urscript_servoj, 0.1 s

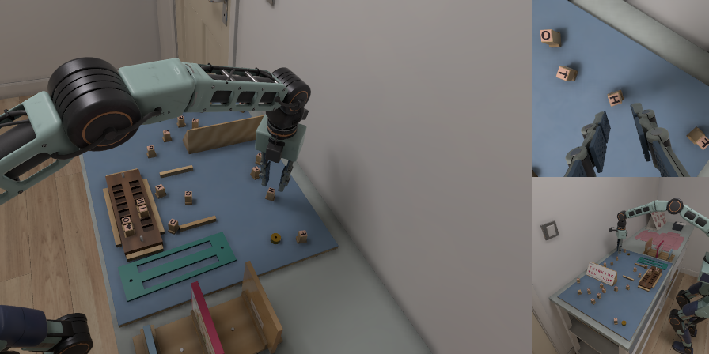R joints -2 59 14 52 -9 65 -34, 711 116 103, 8 8 -99, 72 -70 0, 31. Torso joints 335. Base. Camera 351 -426 781, 37 59 -72, 90 -42 11
servoj([-0.0346, 1.0259, 0.2442, 0.9110, -0.1540, 1.1272, -0.5874])
rq_move(198)
set_torso([0.335])
set_base([0.000, 0.000, 0.0000])

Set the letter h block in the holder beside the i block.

servoj([-0.0475, 1.0867, 0.2564, 0.8538, -0.1599, 1.1195, -0.6322])
